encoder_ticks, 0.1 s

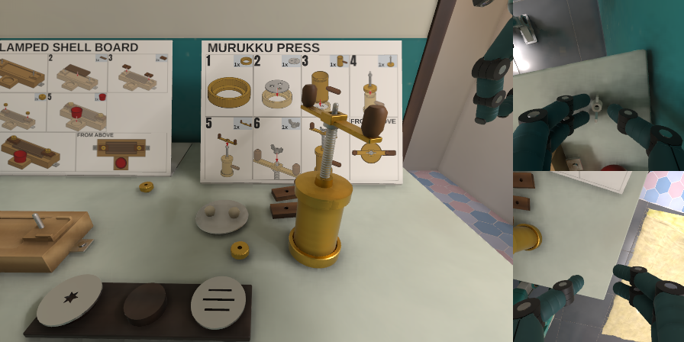R joints 81 70 -59 101 93 -95 119, 477 -273 200, 0 0 -100, 33 -94 0, 34, tips 0 -26 145, 12 25 147, -12 25 146. L joints 78 98 -109 87 -70 47 72, 351 590 22, 0 0 -100, 23 97 0, 20, tips 0 19 145, 12 -18 146, -12 -18 147. Torso joints 470. Base. Head 1 29. Camera 198 2 267, 88 2 -48, 2 -100 0
2975,2850,1378,3196,3102,971,3408,34,0,-26,145,12,25,147,-12,25,146,2938,3165,810,3042,1256,2585,2872,20,0,19,145,12,-18,146,-12,-18,147,470,0,0,2048,2062,2375

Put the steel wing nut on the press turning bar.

2975,2850,1378,3196,3102,971,3408,33,0,-26,145,12,25,147,-12,25,146,2936,3163,810,3040,1257,2582,2871,20,0,19,146,12,-18,147,-12,-18,147,470,0,0,2048,2063,2375
